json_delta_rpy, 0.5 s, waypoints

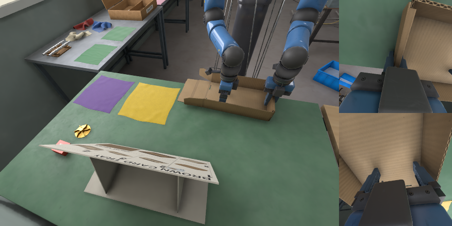R 447 -67 15, 0 0 -100, 100 -5 0, 94. L 426 135 18, 1 0 -100, -5 -100 0, 13. Base. Camera 1029 -94 578, -59 -27 -76, -32 94 -9

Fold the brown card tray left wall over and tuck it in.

{"right": {"position": {"x": -1.6, "y": -0.6, "z": -6.7}, "rotation": {"roll": -0.2, "pitch": 0.3, "yaw": -0.1}}, "left": {"position": {"x": 0.3, "y": 1.0, "z": -5.1}, "rotation": {"roll": -0.2, "pitch": 0.7, "yaw": 0.0}, "grip": 0.39}, "base": {"forward": 0.5, "left": 0.0, "turn_left": 0.0}}
